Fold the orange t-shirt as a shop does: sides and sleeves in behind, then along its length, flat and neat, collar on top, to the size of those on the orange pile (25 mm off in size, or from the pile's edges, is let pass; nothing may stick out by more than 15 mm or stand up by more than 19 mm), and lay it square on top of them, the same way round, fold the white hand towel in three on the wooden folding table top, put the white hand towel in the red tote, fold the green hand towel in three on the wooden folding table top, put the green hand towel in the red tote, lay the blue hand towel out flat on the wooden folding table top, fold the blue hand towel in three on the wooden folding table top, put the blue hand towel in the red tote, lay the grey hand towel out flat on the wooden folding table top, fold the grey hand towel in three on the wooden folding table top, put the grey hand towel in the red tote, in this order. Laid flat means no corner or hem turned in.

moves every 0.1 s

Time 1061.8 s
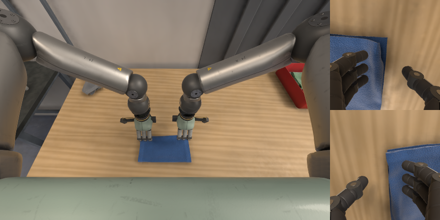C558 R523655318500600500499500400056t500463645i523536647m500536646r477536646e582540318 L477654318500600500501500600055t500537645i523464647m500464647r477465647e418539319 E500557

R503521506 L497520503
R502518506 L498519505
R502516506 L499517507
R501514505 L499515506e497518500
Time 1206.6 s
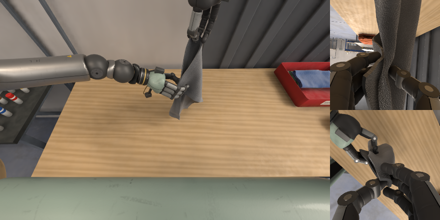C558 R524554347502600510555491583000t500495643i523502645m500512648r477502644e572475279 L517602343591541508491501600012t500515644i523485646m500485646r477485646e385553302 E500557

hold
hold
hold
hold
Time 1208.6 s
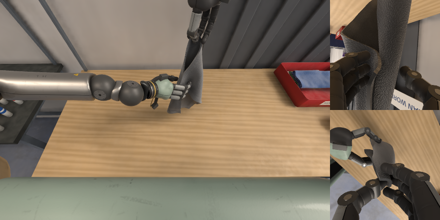C558 R524554347502600510555491583000t500495643i523502645m500512648r477502644e572475279 L516603348571541557438500578048t500533645i523468646m500468647r477468647e388559304 E500557

hold
L501499499
hold
hold
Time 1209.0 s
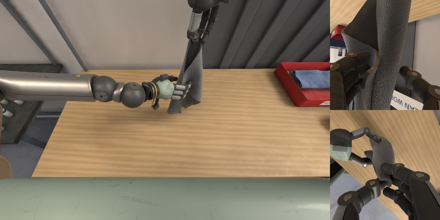C558 R524554347502600510555491583000t500495643i523502645m500512648r477502644e572475279 L516603348569541560434500575048t500533645i523468646m500468647r477468647e388559304 E500557

hold
hold
hold
hold
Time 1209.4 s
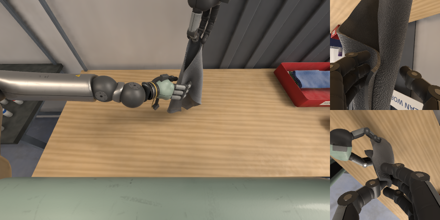C558 R524554347502600510555491583000t500495643i523502645m500512648r477502644e572475279 L516603348569541560434500575048t500533645i523468646m500468647r477468647e388559304 E500557

hold
hold
hold
hold
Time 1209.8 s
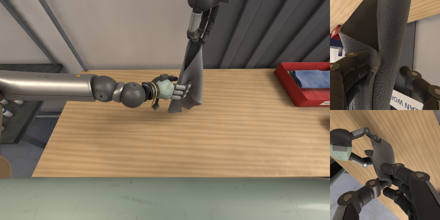C558 R524554347502600510555491583000t500495643i523502645m500512648r477502644e572475279 L516603348569541560434500575048t500533645i523468646m500468647r477468647e388559304 E500557

hold
hold
hold
hold
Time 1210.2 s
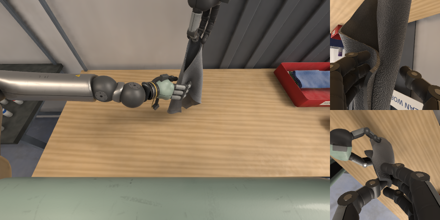C558 R524554347502600510555491583000t500495643i523502645m500512648r477502644e572475279 L516603348569541560434500575048t500533645i523468646m500468647r477468647e388559304 E500557

hold
hold
hold
hold
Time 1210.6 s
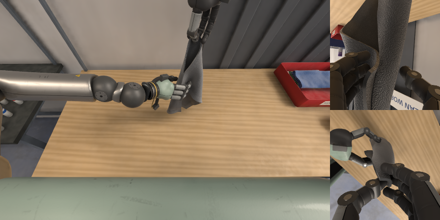C558 R524554347502600510555491583000t500495643i523502645m500512648r477502644e572475279 L516603348569541560434500575048t500533645i523468646m500468647r477468647e388559304 E500557

hold
hold
hold
hold
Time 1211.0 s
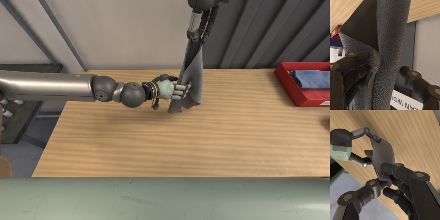C558 R524554347502600510555491583000t500495643i523502645m500512648r477502644e572475279 L516603348569541560434500575048t500533645i523468646m500468647r477468647e388559304 E500557

hold
hold
hold
hold
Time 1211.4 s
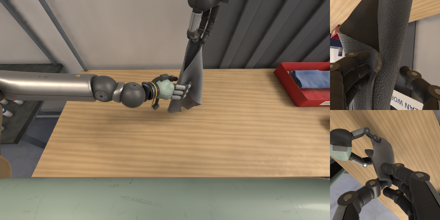C558 R524554347502600510555491583000t500495643i523502645m500512648r477502644e572475279 L516603348569541560434500575048t500533645i523468646m500468647r477468647e388559304 E500557

hold
hold
hold
hold
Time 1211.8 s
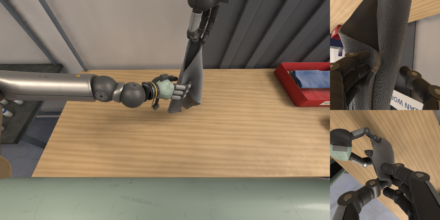C558 R524554347502600510555491583000t500495643i523502645m500512648r477502644e572475279 L516603348569541560434500575048t500533645i523468646m500468647r477468647e388559304 E500557

hold
hold
hold
hold
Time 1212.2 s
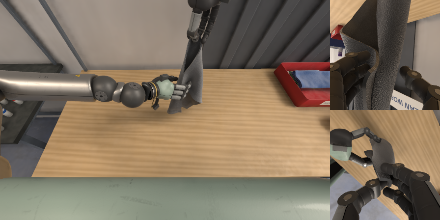C558 R524554347502600510555491583000t500495643i523502645m500512648r477502644e572475279 L516603348569541560434500575048t500533645i523468646m500468647r477468647e388559304 E500557

hold
hold
L500499498500497500500
L500499496500494500500
L500500495500490500500
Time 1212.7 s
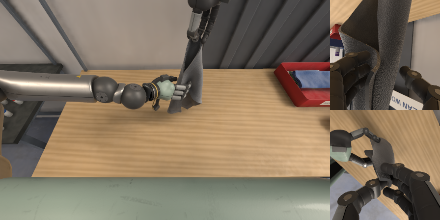C558 R524554347502600510555491583000t500495643i523502645m500512648r477502644e572475279 L516603348566541563431500573048t500533645i523468646m500468647r477468647e389560305 E500557

L500500494501488501500e515502511
L500500494500487501500
R501499499 L500499494500487500500
L500499494500487500500
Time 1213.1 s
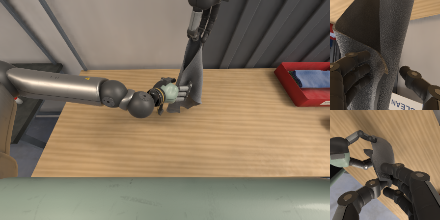C558 R524553347502599510555491583000t500495643i523502645m500512648r477502644e572475279 L515602346553541574419500558048t500533645i523468646m500468647r477468647e397561310 E500557

L500500493500488500500e523539504
L501499494501489500500e526565492
L500498495501489500500e527578482
L498498497500490500500e525568477
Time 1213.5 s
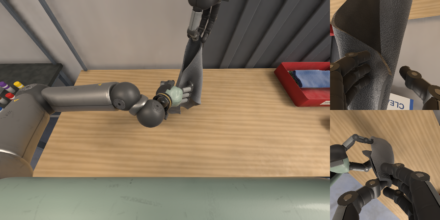C558 R524553347502600510555491583000t500495643i523502645m500512648r477502644e572475279 L515602344542540581411500546048t500533645i523468646m500468647r477468647e407585307 E500557

L498499496500491501500
L499499496501493501500
hold
hold
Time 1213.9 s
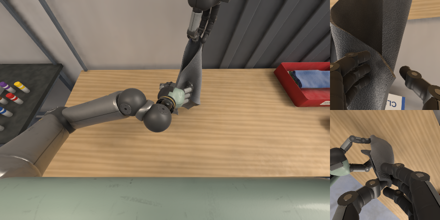C558 R524554348502599510555491583000t500495643i523502645m500512648r477502644e572475279 L514602343532541586406499535048t500533645i523468646m500468647r477468647e413599301 E500557

hold
hold
hold
hold
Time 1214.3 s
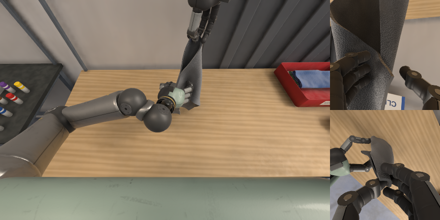C558 R524554348502600510555491583000t500495643i523502645m500512648r477502644e572475279 L514602343532540586406499535048t500533645i523468646m500468647r477468647e414599302 E500557

L500499498
hold
hold
hold
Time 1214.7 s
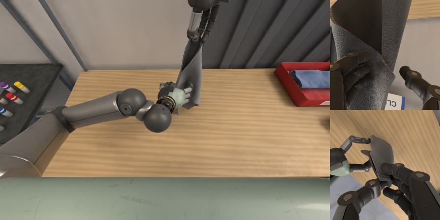C558 R524554348502600510555491583000t500495643i523502645m500512648r477502644e572475279 L514602343532540586406499535048t500533645i523468646m500468647r477468647e413599301 E500557

L501499498t500499500m500501500r500501500
L502499498t500496500i500504500m500504500r500504500
L503499498499500499500t500492500i500507500m500508500r500508500
L504499497i500510500r500506500
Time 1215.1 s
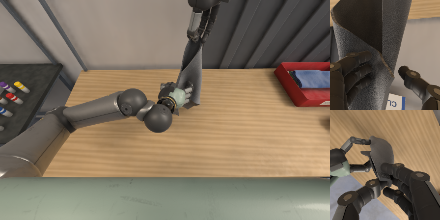C558 R524554348502600510555491583000t500495643i523502645m500512648r477502644e572475279 L514602343532541585406500535041t500530645i523471646m500472647r477472647e414600301 E500557

L505499497i500505500m500505500r500505500
L504498498t500495500i500505500m500505500r500505500
L503498498t500496499i500501500m500502500r500502500
L503499498t500491498i500504499m500505499r500504499
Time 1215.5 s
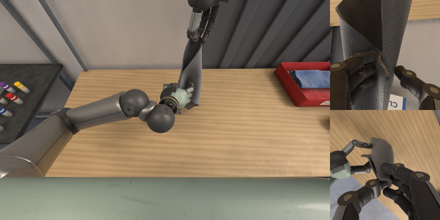C558 R524554348502600510555491583000t500495643i523502645m500512648r477502644e572475279 L516602342532541585406500535029t500524645i523478646m500478647r477478647e416601301 E500557

L502499498t500487496i500507498m500507498r500506498
Lr500506498
Lt500493498r500505499
Lt500498500i500501501m500503500r500502501
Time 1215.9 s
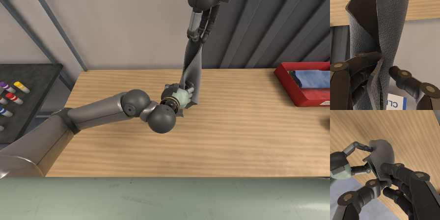C558 R524554348502600510555491583000t500495643i523502645m500512648r477502644e572475279 L517602342532541585406500535017t500515642i523484645m500481646r477483645e417601301 E500557

Lt500500501m500503500r500500501
Lt500501501i500499501m500503500r500499501
Lt500501501
hold
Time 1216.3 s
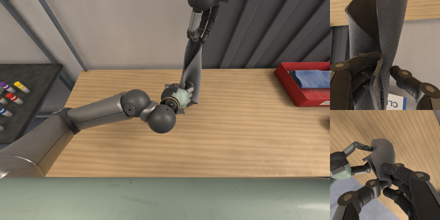C558 R524554348502600510555491583000t500495643i523502645m500512648r477502644e572475279 L517602342532541585406500535018t500517644i523484646m500481647r477483646e417601301 E500557

Lt500501500
hold
hold
Lm500501500
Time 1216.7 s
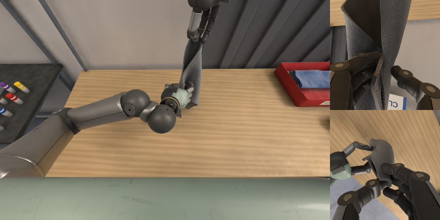C558 R524554348502600510555491583000t500495643i523502645m500512648r477502644e572475279 L517602342532541585406500535019t500519644i523483646m500482646r477483646e417601301 E500557

hold
hold
hold
Lt500500501
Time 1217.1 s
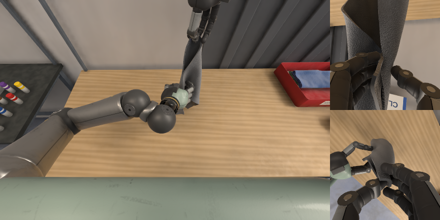C558 R524554348502600510555491583000t500495643i523502645m500512648r477502644e572475279 L517602342532541585406500535019t500519644i523483646m500482647r477483646e417601301 E500557

hold
Li500499501
hold
hold
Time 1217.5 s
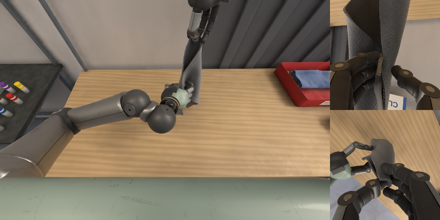C558 R524554348502600510555491583000t500495643i523502645m500512648r477502644e572475279 L517602342532541585406500535019t500519645i523483647m500482647r477483646e417601301 E500557

Li500501500
hold
Lm500501500
hold
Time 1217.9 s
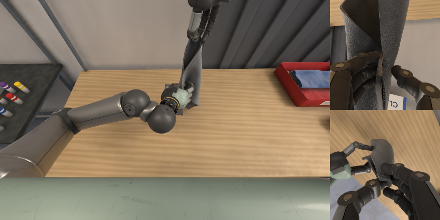C558 R524554348502600510555491583000t500495643i523502645m500512648r477502644e572475279 L517602342532541585406500535019t500519645i523483647m500482647r477483646e417601301 E500557

hold
hold
hold
hold
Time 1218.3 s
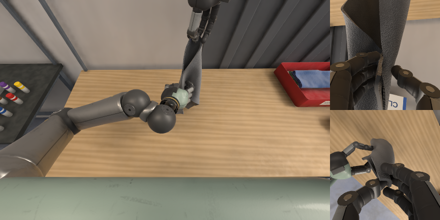C558 R524554348502600510555491583000t500495643i523502645m500512648r477502644e572475279 L517602342532541585406500535019t500519645i523483647m500482647r477483646e417601301 E500557

hold
hold
hold
hold
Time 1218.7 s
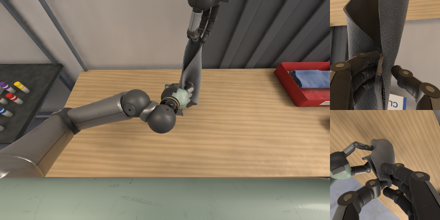C558 R524554348502600510555491583000t500495643i523502645m500512648r477502644e572475279 L517602342532541585406500535019t500519645i523483647m500482647r477483646e417601301 E500557

hold
hold
hold
hold
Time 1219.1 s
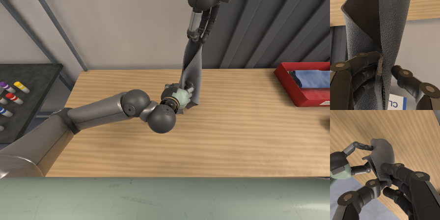C558 R524554348502600510555491583000t500495643i523502645m500512648r477502644e572475279 L517602342532541585406500535019t500519645i523483647m500482647r477483646e417601301 E500557

hold
hold
hold
hold
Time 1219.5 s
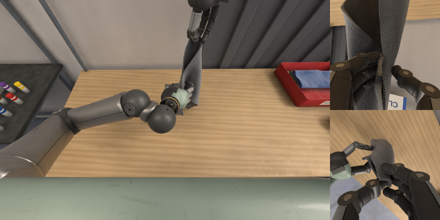C558 R524554348502600510555491583000t500495643i523502645m500512648r477502644e572475279 L517602342532541585406500535019t500519645i523483647m500482647r477483646e417601301 E500557

hold
hold
hold
hold
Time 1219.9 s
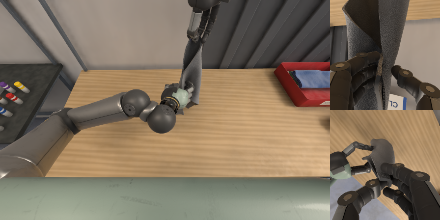C558 R524554348502600510555491583000t500495643i523502645m500512648r477502644e572475279 L517602342532541585406500535019t500519645i523483647m500482647r477483646e417601301 E500557

hold
L499499499
L498499498i500499500r500499501
L496499496500501500500t500502500i500497500m500497500r500496501
L495499495500502500500t500505500i500494500m500495500r500494501
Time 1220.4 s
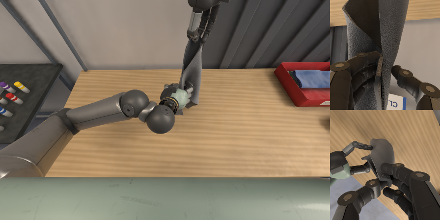C558 R524554348502600510555491583000t500495643i523502645m500512648r477502644e572475279 L516602342533541585407500536020t500520645i523482647m500482647r477482647e416602301 E500557

L495499494500502500500t500506500i500494500m500494500r500494500
L495498492500502500500
L496499491500503500500
L496499491501504500500
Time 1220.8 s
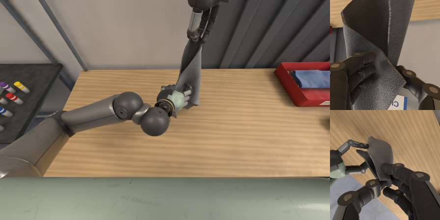C558 R524554348502600510555491583000t500495643i523502645m500512648r477502644e572475279 L514602339536541584408500539031t500525645i523477647m500476647r477476647e412602299 E500557

L496498492501503500500
L496498492500503500500
L496499492500503500500
L496499493500502500500
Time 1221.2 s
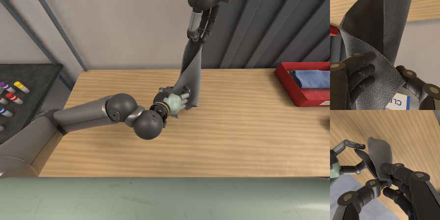C558 R524554348502600510555491583000t500495643i523502645m500512648r477502644e572475279 L512602336540540582410500544032t500525645i523476647m500476647r477476647e408599299 E500557

L498499494500502500500
L499499496
hold
hold
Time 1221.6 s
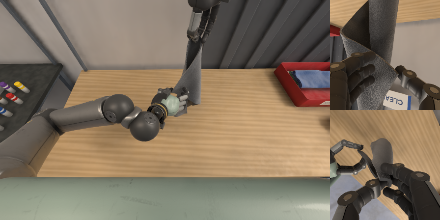C558 R524554348502600510555491583000t500495643i523502645m500512648r477502644e572475279 L511602335541541581411500545032t500525645i523476647m500476647r477476647e406599299 E500557

hold
hold
hold
hold
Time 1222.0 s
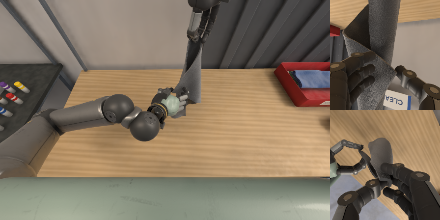C558 R524554348502600510555491583000t500495643i523502645m500512648r477502644e572475279 L511602335541541582411500545032t500525645i523476647m500476647r477476647e406599299 E500557

hold
hold
Lt500497500i500502500m500502500r500502500
L501499499t500494500i500505500m500505500r500505500
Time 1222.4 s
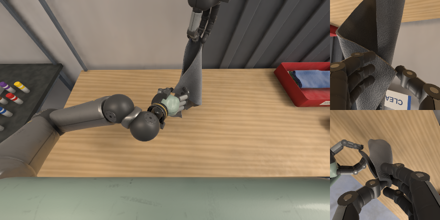C558 R524554348502600510555491583000t500495643i523502645m500512648r477502644e572475279 L511602335541541582411500545031t500525645i523477647m500476647r477476647e406599299 E500557

Li500505500m500506500r500505500
Lt500494500i500505500m500506500r500505500
Lt500496499i500502500m500502500r500502500
L500499499t500491497i500504499m500504499r500504499
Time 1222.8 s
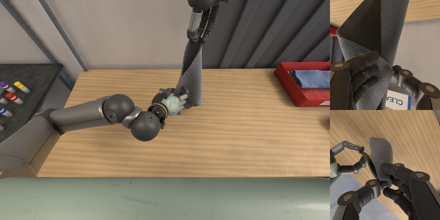C558 R524554348502600510555491583000t500495643i523502645m500512648r477502644e572475279 L512602335541541582411500545019t500519645i523482647m500482647r477482647e407599299 E500557

Lt500488495i500507498m500506498r500507498
L500500500t500491496i500505498m500505498r500506498
L501500500t500496499i500503499m500503499r500503499
L501500500t500501501m500500501
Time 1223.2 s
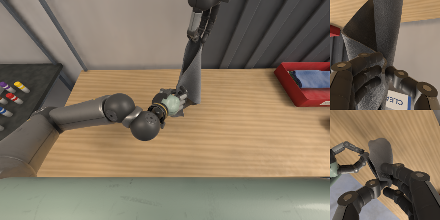C558 R524554348502600510555491583000t500495643i523502645m500512648r477502644e572475279 L512602335541540582411500545004t500509641i523487645m500487645r477487645e406597300 E500557

L501500500t500503502i500499501m500499501r500499501
Lt500503502
Lt500503502r500499501
hold
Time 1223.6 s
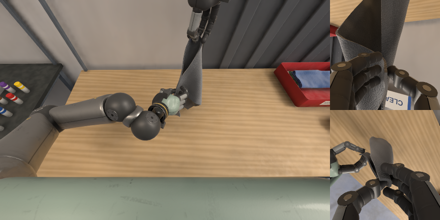C558 R524554348502600510555491583000t500495643i523502645m500512648r477502644e572475279 L512602335541541582411500545007t500512643i523487646m500487646r477486646e406596300 E500557

hold
hold
Lt500501500
hold
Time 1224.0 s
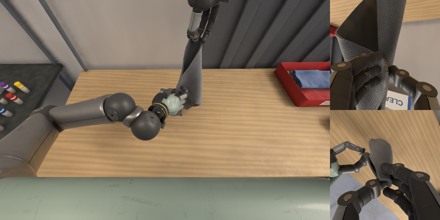C558 R524554348502600510555491583000t500495643i523502645m500512648r477502644e572475279 L512602335541541582411500545009t500513644i523486646m500487646r477486646e406596300 E500557

hold
hold
hold
hold
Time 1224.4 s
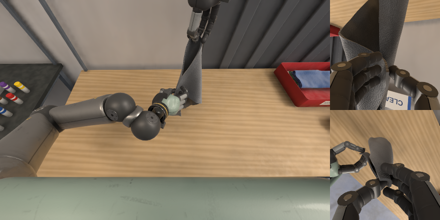C558 R524554348502600510555491583000t500495643i523502645m500512648r477502644e572475279 L512602335541541582411500545009t500514644i523486646m500487646r477486646e406596300 E500557

hold
hold
Lt500501501
hold
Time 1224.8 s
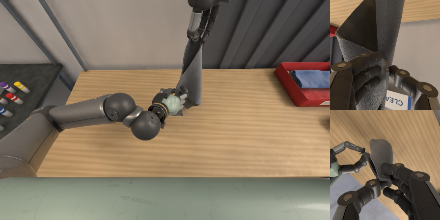C558 R524554348502600510555491583000t500495643i523502645m500512648r477502644e572475279 L512602335541541582411500545009t500514644i523486646m500487646r477486646e406596300 E500557

hold
hold
hold
hold
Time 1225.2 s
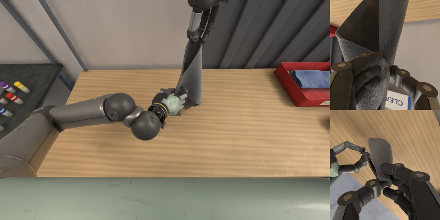C558 R524554348502600510555491583000t500495643i523502645m500512648r477502644e572475279 L512602335541541582411500545011t500515645i523486646m500487646r477486646e406596300 E500557

hold
hold
hold
hold
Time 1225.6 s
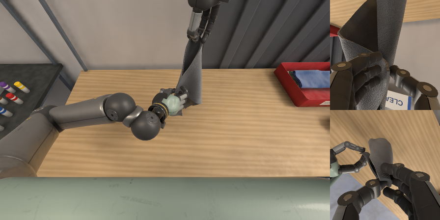C558 R524554348502600510555491583000t500495643i523502645m500512648r477502644e572475279 L512602335541541582411500545011t500515645i523486646m500487646r477486646e406596300 E500557

hold
hold
hold
hold
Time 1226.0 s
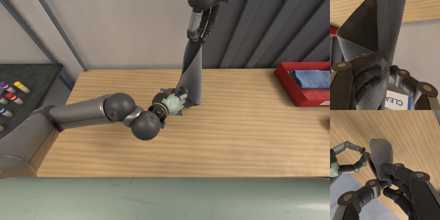C558 R524554348502600510555491583000t500495643i523502645m500512648r477502644e572475279 L512602335541541582411500545011t500515645i523486646m500487646r477486646e406596300 E500557

hold
hold
hold
hold
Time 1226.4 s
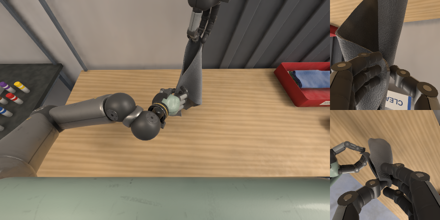C558 R524554348502600510555491583000t500495643i523502645m500512648r477502644e572475279 L512602335541541582411500545011t500515645i523486646m500487646r477486646e406596300 E500557

hold
hold
hold
hold
